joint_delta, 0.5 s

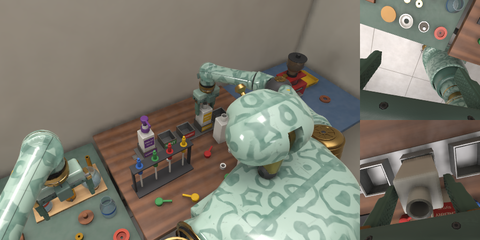R joints 86 39 -87 61 114 -98 58, 603 -336 117, 0 0 -100, -11 -99 0, 69. L joints 116 73 -88 120 152 -130 96, 389 339 328, 0 0 -100, -1 -100 0, 110. Torso joints 305. Base. Camera -65 345 993, 55 -44 -71, -61 -79 2

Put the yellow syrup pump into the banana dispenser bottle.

R614532488653616365683500 L500500500500500500500500
